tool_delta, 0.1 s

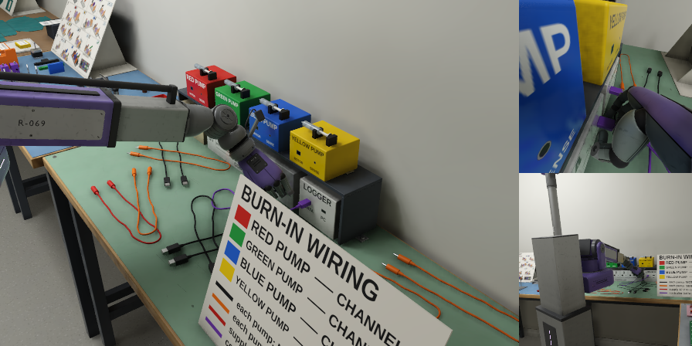R 50 679 1060, 37 86 35, 55 10 -83, 8, tips 18 28 104, 18 67 105, 6 36 85, -9 31 78, -18 32 70. Base. Camera 1530, 0 51 86, 100 1 0

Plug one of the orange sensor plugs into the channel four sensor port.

R494502478500499496500t500500500i500500500m500501501r500500500l501500500
